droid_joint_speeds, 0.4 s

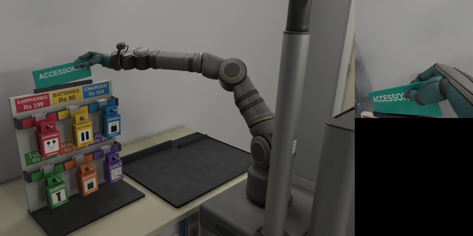R joints 17 40 59 64 35 18 -4, 623 315 476, 7 94 -32, 96 2 28, 0, tips 17 36 104, 17 46 105, 3 43 106. Torso joints 579. Base. Camera -408 795 682, 70 -63 -34, -67 -74 0

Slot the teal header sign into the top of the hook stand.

[0.09, 0.09, 0.16, 0.08, 0.05, -0.09, -0.12, 1.00, 0.000, 0.000, 0.000, 0.000, 0.000, 0.000, 0.000, 0.000, 0.000, 0.000, 0.000, 0.000, 0.000]
